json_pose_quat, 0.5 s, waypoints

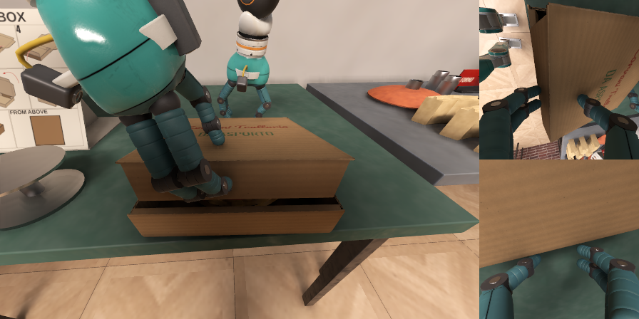R 610 -15 53, 21 9 -97, 14 98 13, 54, tips 0 -37 146, 12 35 146, -12 35 146. L 345 26 117, 19 -34 -92, 98 2 20, 55, tips 0 37 146, 12 -35 146, -12 -35 146. Base. Head -1 38. Camera 194 -1 232, 79 -1 -62, -1 -100 0
{"right": {"position": [0.610, -0.015, 0.053], "rotation": [0.103, 0.075, 0.990, 0.055], "gripper": 0.054, "thumb": [0.000, -0.037, 0.146], "index": [0.012, 0.035, 0.146], "middle": [-0.012, 0.035, 0.146]}, "left": {"position": [0.345, 0.026, 0.117], "rotation": [0.195, 0.700, 0.685, -0.053], "gripper": 0.055, "thumb": [0.000, 0.037, 0.146], "index": [0.012, -0.035, 0.146], "middle": [-0.012, -0.035, 0.146]}, "base": [0.000, 0.000, 0.000], "head": [-0.015, 0.667]}

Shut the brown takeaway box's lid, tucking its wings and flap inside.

{"right": {"thumb": [0.000, -0.036, 0.146], "middle": [-0.012, 0.034, 0.146]}, "left": {"position": [0.355, 0.026, 0.107], "rotation": [0.214, 0.701, 0.679, -0.034], "gripper": 0.054, "thumb": [0.000, 0.036, 0.145], "index": [0.012, -0.035, 0.147], "middle": [-0.012, -0.036, 0.146]}}
